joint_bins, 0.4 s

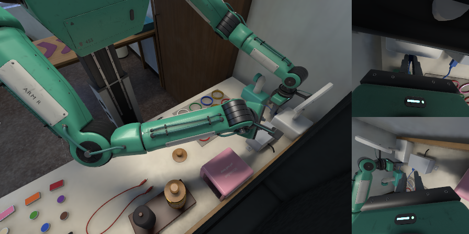R joints 38 -1 -60 73 48 -49 40, 585 230 998, 22 71 -67, 27 -70 -66, 21. L joints 26 40 -32 63 48 -74 -6, 581 492 840, 1 0 -100, -18 -98 0, 11. Torso joints 873. Base. Camera 634 -213 1479, -47 42 -78, 70 71 -5

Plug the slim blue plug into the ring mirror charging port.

128 128 128 128 128 128 128 48 130 127 129 127 128 130 127 0 128 128 128 128
